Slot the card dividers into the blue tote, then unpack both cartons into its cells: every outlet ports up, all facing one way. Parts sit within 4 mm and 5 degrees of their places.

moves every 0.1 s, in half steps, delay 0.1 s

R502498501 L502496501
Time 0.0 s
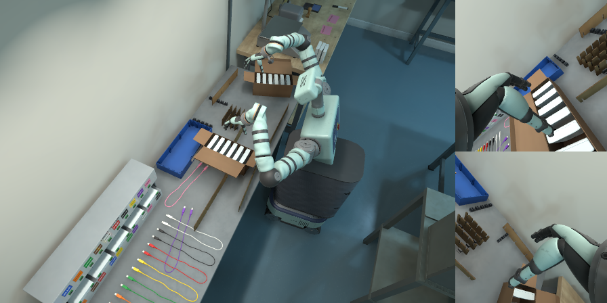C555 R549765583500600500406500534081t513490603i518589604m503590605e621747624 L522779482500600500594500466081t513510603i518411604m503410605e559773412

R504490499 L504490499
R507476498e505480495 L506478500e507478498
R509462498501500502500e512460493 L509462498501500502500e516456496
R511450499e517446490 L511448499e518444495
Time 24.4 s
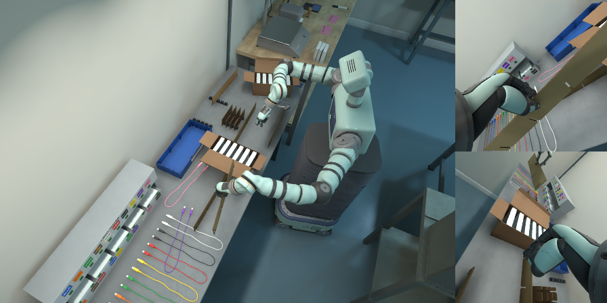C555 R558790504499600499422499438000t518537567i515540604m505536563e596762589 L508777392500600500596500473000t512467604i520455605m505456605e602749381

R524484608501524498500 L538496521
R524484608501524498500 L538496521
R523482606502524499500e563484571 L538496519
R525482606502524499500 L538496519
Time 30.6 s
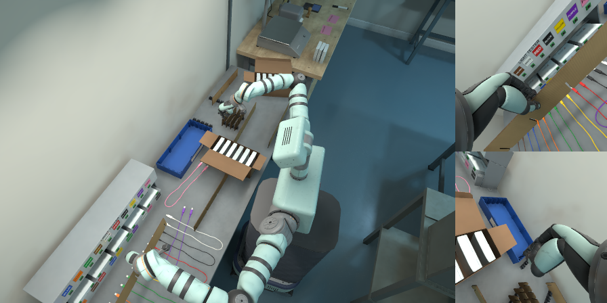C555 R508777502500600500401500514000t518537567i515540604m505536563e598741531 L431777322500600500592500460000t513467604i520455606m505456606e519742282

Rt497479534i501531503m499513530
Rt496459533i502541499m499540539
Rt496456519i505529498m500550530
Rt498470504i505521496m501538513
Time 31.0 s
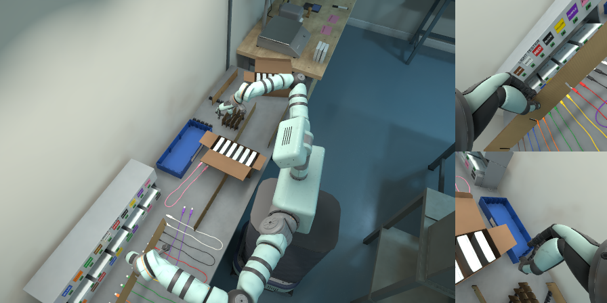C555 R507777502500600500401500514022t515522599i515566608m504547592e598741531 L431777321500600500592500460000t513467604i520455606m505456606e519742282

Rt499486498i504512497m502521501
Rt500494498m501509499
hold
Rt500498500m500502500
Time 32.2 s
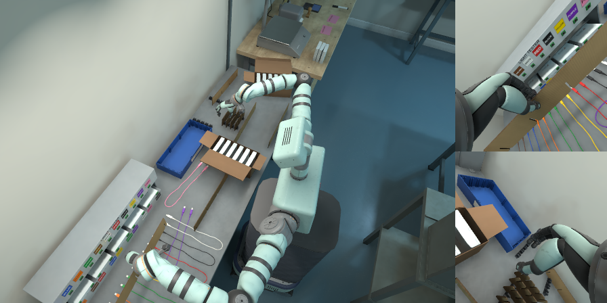C555 R509791519498600500404498527038t513516604i520566605m505567605e604740530 L431777321500600500592500460000t513467604i520455606m505456606e519742282

R512564584501520502500t500509500i500488500m500488500
R510564584501520502500t500499500i500499500m500499500
R509562581501518504500t500505499i500497499m500497499
R508556575501516504500t500501500i500497500m500497500
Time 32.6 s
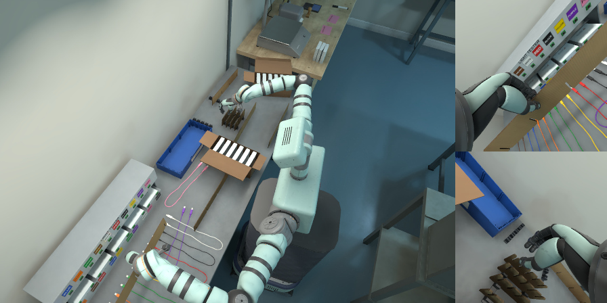C555 R511806537497600501409497540021t513523605i520557605m505557605e605742530 L431777322500600500592500460000t513467604i520455606m505456606e519742282

R508546562501514502500t500501500i500497500m500498500
R507532543502510501500t500504499i500496500m500497500
R506516524502506501500t500501500i500498500m500497500
R502506509502504501500t500502500m500499500
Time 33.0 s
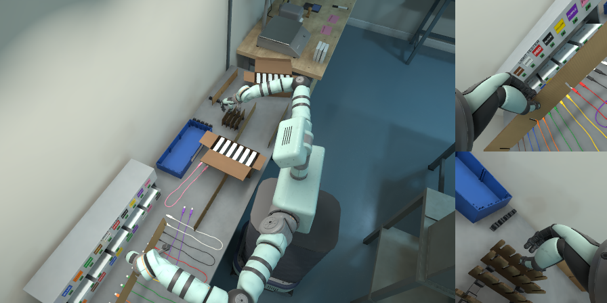C555 R512815549496600501412495548016t513525604i520554605m505555605e604746532 L431777322500600500592500460000t513467604i520455606m505456606e519742282

Rt500498500
Rt500501500i500499500m500499500
Rt500505499i500497499m500497499
Rt500499500i500499500m500499500
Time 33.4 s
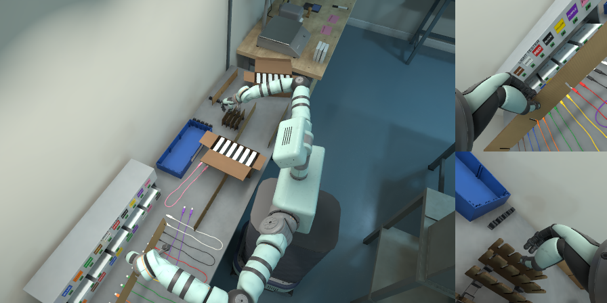C555 R512816550495600502413495549013t513526604i520552605m505553605e604747532 L431777322500600500592500460000t513467604i520455606m505456606e519742282

Rt500499500i500501500
R502500501t500498501
R502508499
R502516499
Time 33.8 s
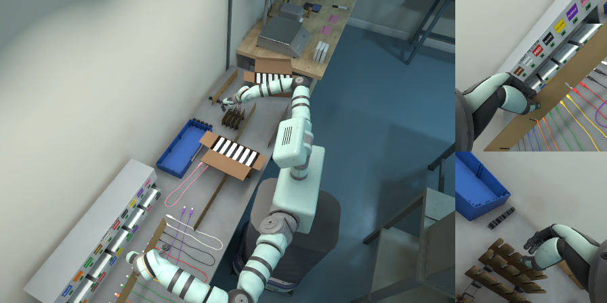C555 R512816550495600502413495549013t513526604i520552605m505552605e604747532 L431777322500600500592500460000t513467604i520455606m505456606e519742282

R502522499
R502522499
R502520499
R502514501
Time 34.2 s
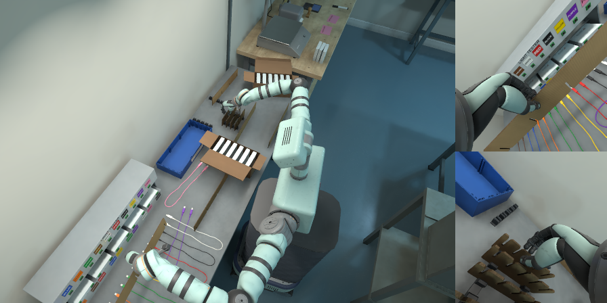C555 R512821550495600502413495549013t513527605i520552605m505552605e603750532 L431777322500600500592500460000t513467604i520455606m505456606e519742282

hold
R502498499
Rt500502500i500499500m500499500
Rt500506500i500495500m500496500
hold
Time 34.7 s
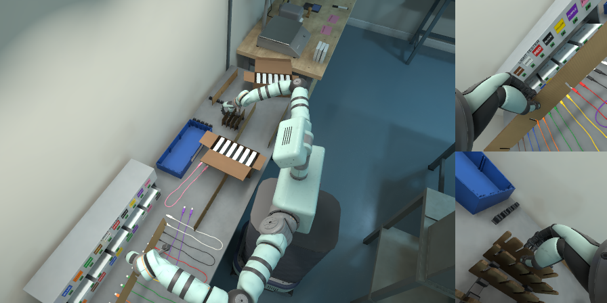C555 R512823550495600502413495549012t513527605i520552605m505552605e602751533 L431777322500600500592500460000t513467604i520455606m505456606e519742282

Rt500505500i500495500m500495500
Rt500505500i500495500m500495500
Rt500505500i500495500m500495500
Rt500501500m500499500
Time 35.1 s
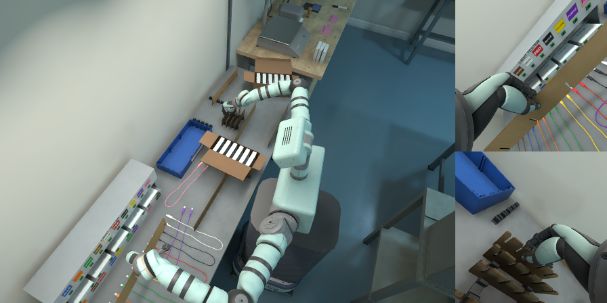C555 R512823550495600502413495549001t513533605i520546606m505547605e602751533 L431777322500600500592500460000t513467604i520455606m505456606e519742282

Rt500505498i499498499m500499499
Rt501510496i499497498m500497498
Ri499498498
Rt501510497i499496498m499495498
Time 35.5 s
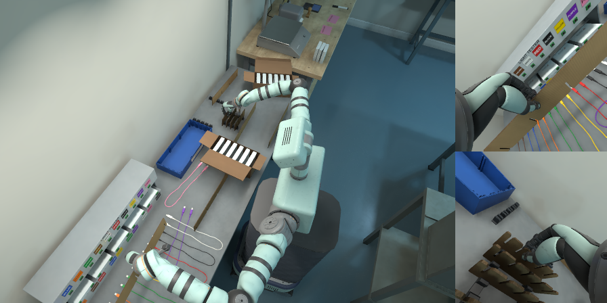C555 R512823550495600502413495549000t513534605i520545605m506546605e602751533 L431777322500600500592500460000t513467604i520455606m505456606e519742282

Ri499495498
hold
Rm500495498
hold
R502486501
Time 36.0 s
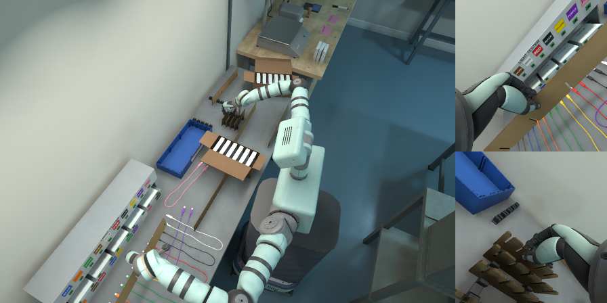C555 R512823550495600502413495549000t513534605i520545605m505546605e602751533 L431777322500600500592500460000t513467604i520455606m505456606e519742282

R502472499
R502454499
R502440499
R501436498499498502500
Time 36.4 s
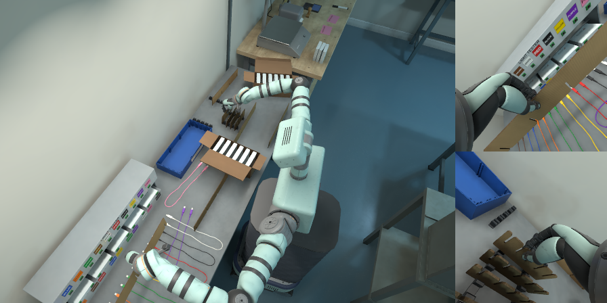C555 R512816550495600502413495549000t513534605i520545605m505546605e603748532 L431777322500600500592500460000t513467604i520455606m505456606e519742282

R499440498500496500500
R493456494500490500500
R486478490500482500500
R479490486500472500500
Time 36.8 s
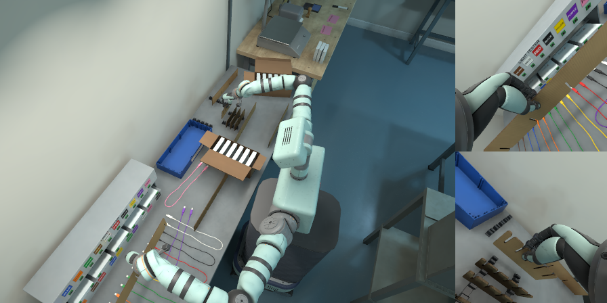C555 R510805549495600502410495544000t513534605i520545605m505546605e605743531 L431777322500600500592500460000t513467604i520455606m505456606e519742282

R476498483500466500500
R474500482499464502500
R472500480499462502500
R472498480500462500500
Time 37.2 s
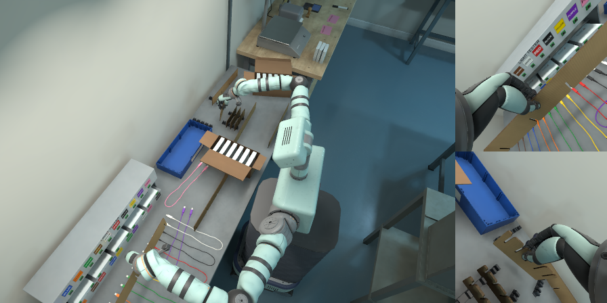C555 R505805545494600501402494520000t513534605i520545605m505546605e602747532 L431777322500600500592500460000t513467604i520455606m505456606e519742282

R470498479500462500500
R470500479500462500500
R472500480500462500500e462524504
R472498480502462501500e462528502
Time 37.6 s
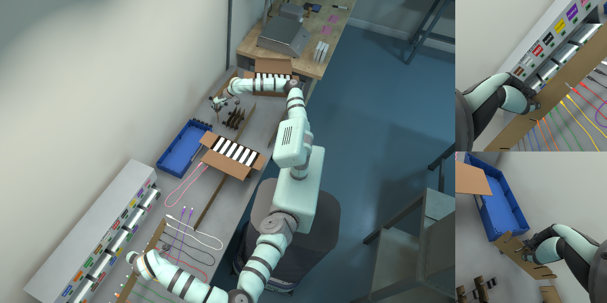C555 R498806541495600499401495491000t513534605i520545605m505546605e596753533 L431777322500600500592500460000t513467604i520455606m505456606e519742282

R472498480501462502500e454532502
R472500480500462500500e451534499
R472498480500464500500
R472500480500464500500
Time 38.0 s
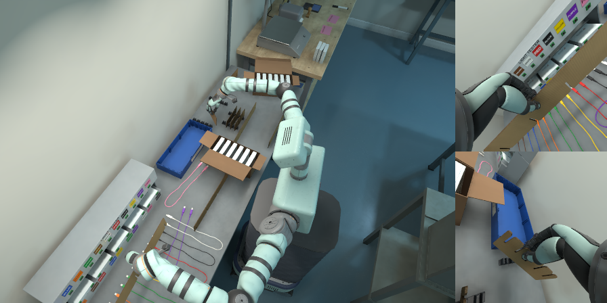C555 R491806536495600497407495463000t513534605i520545605m505546605e586759533 L431777322500600500592500460000t513467604i520455606m505456606e519742282

R472498480502462501500
R472498480502462501500
R472498480500464500500
R470498479500464500500
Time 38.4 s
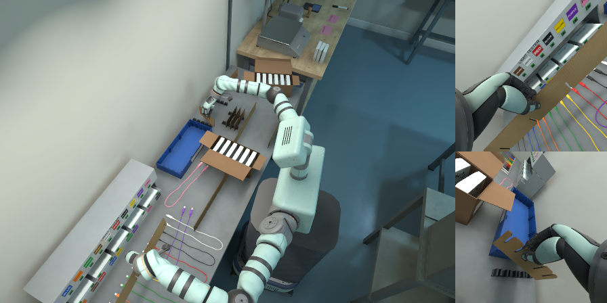C555 R485806532496600496422495438000t513534605i520545605m505546605e575765531 L431777322500600500592500460000t513467604i520455606m505456606e519742282

R470500479500462500500
R474500482502464501500
R478498483502470501500
R485496487500478500500
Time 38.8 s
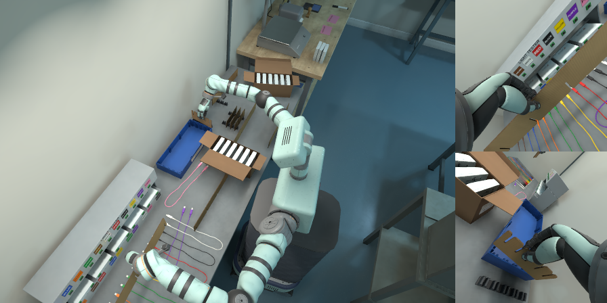C555 R478807528497600495442495419000t513534605i520545605m505546605e560768526 L431777322500600500592500460000t513467604i520455606m505456606e519742282

R490496491500484500500
hold
R501498498
hold
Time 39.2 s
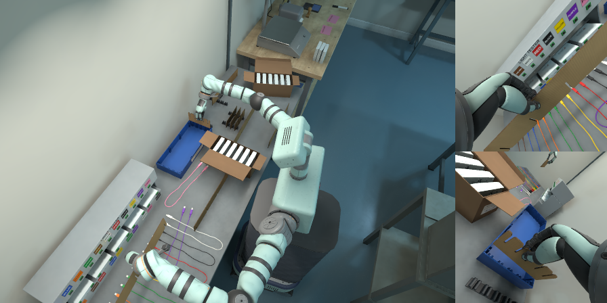C555 R476807526498600495450495414000t513534605i520545605m505546605e553768522 L431777321500600500592500460000t513467604i520455606m505456606e519742282

hold
R504502499501498502500
R502508499505496504500
R502512499505496504500
R504514499503496503500t502509497i499496499m499495497
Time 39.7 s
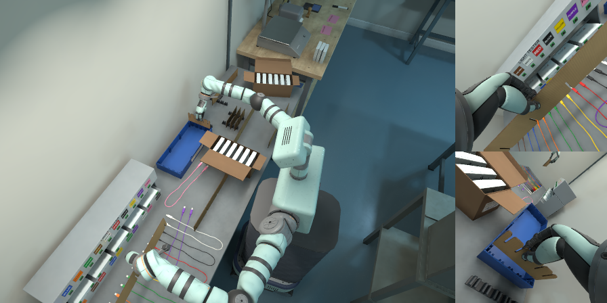C555 R476808526496600497451495413000t513534605i520545605m505546605e553768522 L431777321500600500592500460000t513467604i520455606m505456606e519742282

R504514501
R502512501
R502510499 Lt501491497i499503499
R502510499
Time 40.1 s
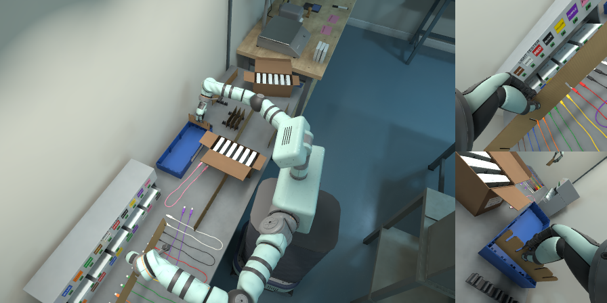C555 R475812526495600498453496412000t513534605i520545606m505545605e553770522 L431777322500600500592500460000t513467604i520455606m505456606e519742282

R504510501
hold
hold
hold
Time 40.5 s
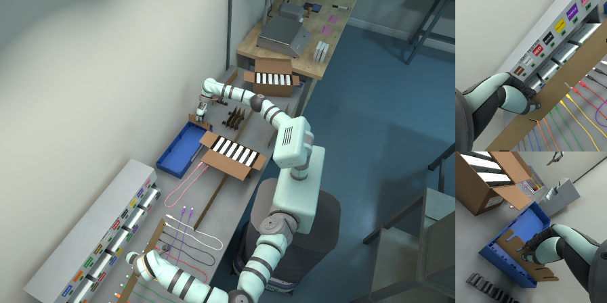C555 R476812526495600498453496412000t513534605i520545605m505545604e553770522 L431777321500600500592500460000t513467604i519455606m505456606e519742282

hold
R502500501
R502494501t501510496m500497499
R502490501
R504486499
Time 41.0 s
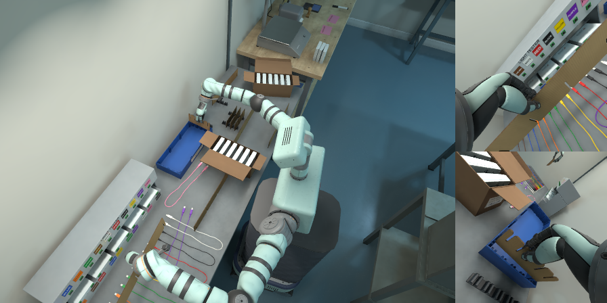C555 R475812526495600498453496412000t514534605i520546606m505545604e553770522 L431777321500600500592500460000t513467604i519455606m505456606e519742282

R504488499
R504492499
hold
hold
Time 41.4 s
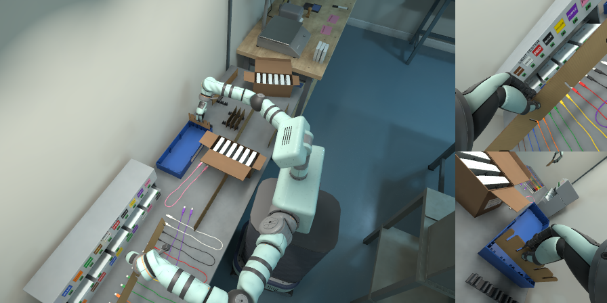C555 R476810526495600498453496412000t514534605i520546606m505546605e553769522 L431777322500600500592500460000t513467604i519455606m505456606e519742282

hold
R502496499500496500500
R503496497499494502500
R505498497501494502500i498494498
R505502497501494502500
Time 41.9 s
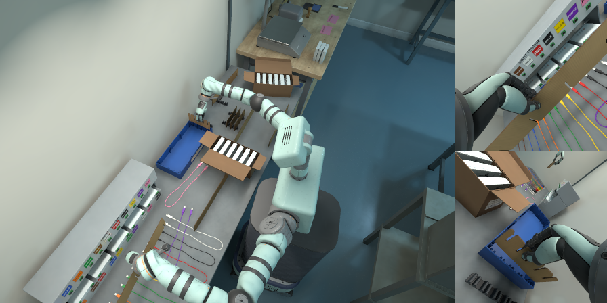C555 R476810526495600498454496411000t514534605i520546606m505546605e553769522 L431777322500600500592500460000t513467604i519455606m505456606e519742282

R504506499
R502510499
R502512499
R502510499
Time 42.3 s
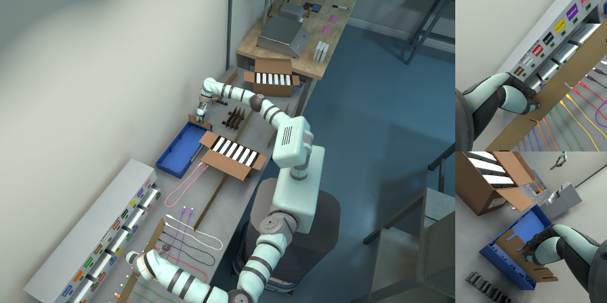C555 R476812526494600498457496410000t513534605i520545606m505546605e553770522 L431777322500600500592500460000t513467604i519455606m505456606e519742282

hold
R502500501t500510497i499495498
Lt499491497
hold
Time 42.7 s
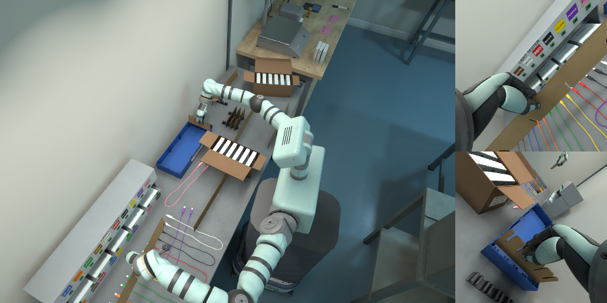C555 R476814526494600498457496410000t513534605i520545606m505546605e553771521 L431777322500600500592500460000t513467604i519455606m505456606e519742282

hold
R504502501499500498500
R502510501497500497500
R500522500
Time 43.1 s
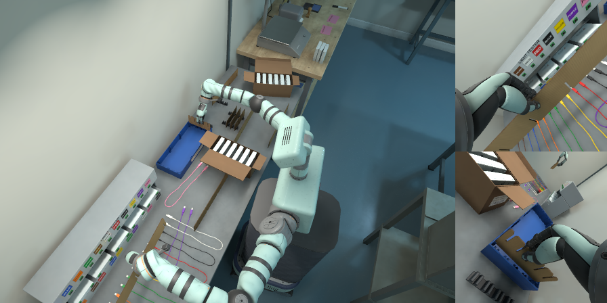C555 R476814526495600498457496410000t513534605i520546606m505546605e552771521 L431777322500600500592500460000t512466604i519455606m505456606e519742282

R502532499
R504528499
R504518501t500507497i499496498m500498499
R502508499t500502500i500499500m500499500
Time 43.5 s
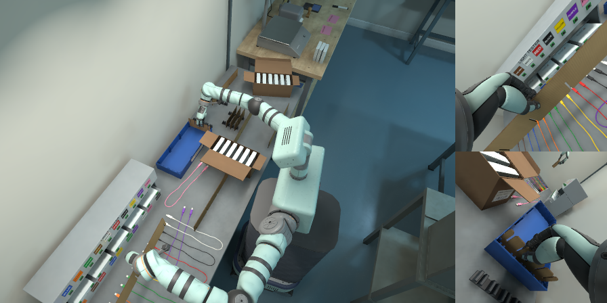C555 R476820526495600497457495410000t513534605i520546606m505546605e551774519 L431777322500600500592500460000t512466604i519455606m505456606e519742282

Rt500499500i500501500m500501500
Rt500499500i500501500m500501500
Rt500498500i500502500m500502500
Rt500498500i500503500m500503500
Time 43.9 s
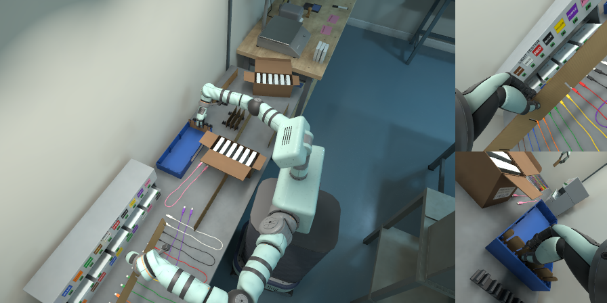C555 R475822526495600497457495410001t513533605i520547606m505546605e550775519 L431777322500600500592500460000t512466604i519455606m505456606e519742282

Rt500493500i500506500m500506500
Rt500494499i500504500m500505500
Rt500496499m500502500
hold
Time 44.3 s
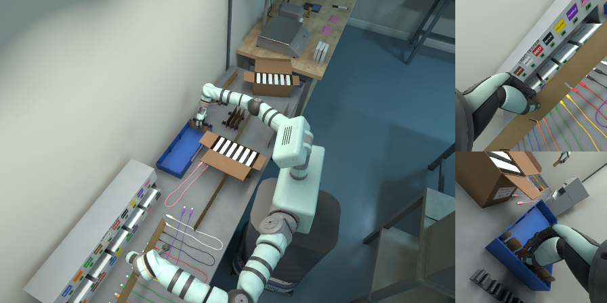C555 R475822526495600497457495410010t513529605i520551606m505552605e550775519 L431777322500600500592500460000t512466604i519455606m505456606e519742282

R504494501t500498500
R504484501t500498500m501500500
R504474499t500498501
R506466500500504500500
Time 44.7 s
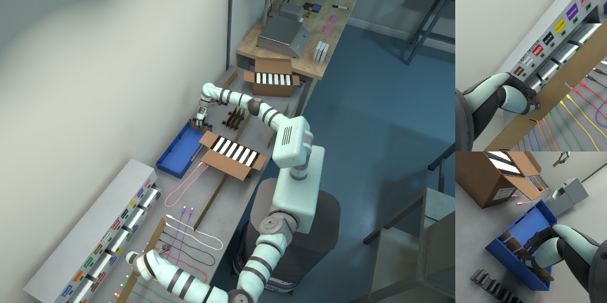C555 R476821526495600497457495410012t513527604i520552606m505552605e551774519 L431777322500600500592500460000t512466604i519455606m505456606e519742282

R512466503500508500500t500500501e519482515
R519478507498516499500t500501500
R526490511498524499500
R530496512499530502500
